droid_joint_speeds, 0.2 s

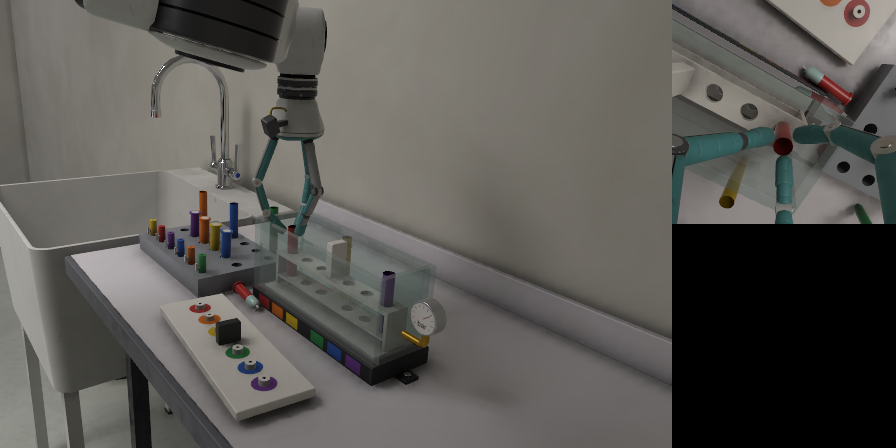R joints 66 61 -75 108 77 -87 -28, 542 -337 131, 1 1 -100, 27 96 1, 20, tips 0 -16 199, 14 8 200, -14 8 200. Torso joints 485. Base. Camera -109 -895 411, 77 56 -30, 60 -80 5

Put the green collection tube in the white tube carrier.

[0.02, 0.00, 0.01, 0.01, 0.02, -0.02, 0.00, 0.88, 0.000, -0.001, 0.005, 0.000, 0.000, 0.000, 0.000, 0.000, 0.000, 0.000, 0.000, 0.000, 0.00]
